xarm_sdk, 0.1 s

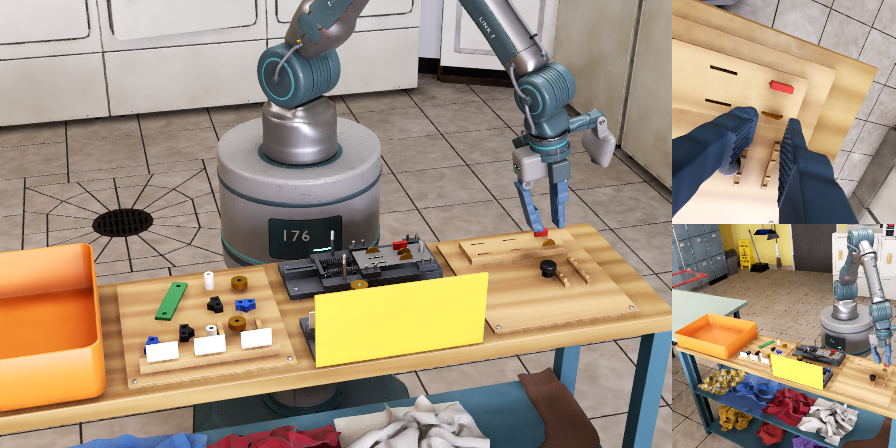R 411 420 869, -2 18 -98, -15 97 18, 26. Base. Camera 1927 -116 1725, -87 9 -48, 10 99 0
arm.set_servo_cartesian([411.3, 420.3, 869.0, 169.6, 0.1, -171.4])
arm.set_gripper_position(242)
base.move(0.0, 0.0, 0.0)

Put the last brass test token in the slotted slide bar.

arm.set_servo_cartesian([411.2, 421.3, 864.9, 169.6, 0.1, -171.4])
base.move(-0.1, 0.2, 0.0)
